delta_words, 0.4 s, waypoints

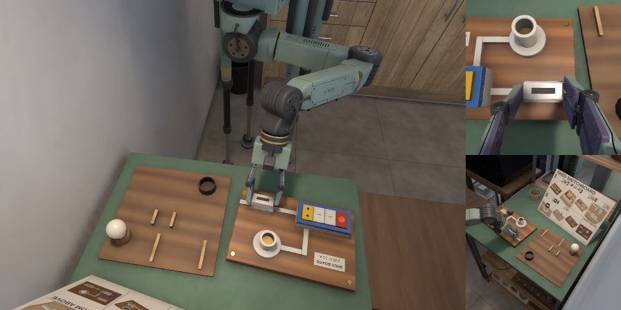R 71 621 336, -11 88 -46, -97 0 24, 55. Base. Camera 1476, -1 80 60, 100 1 0

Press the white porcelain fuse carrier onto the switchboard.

R down 7 near 1 tipaway 0 close 9 B500500500
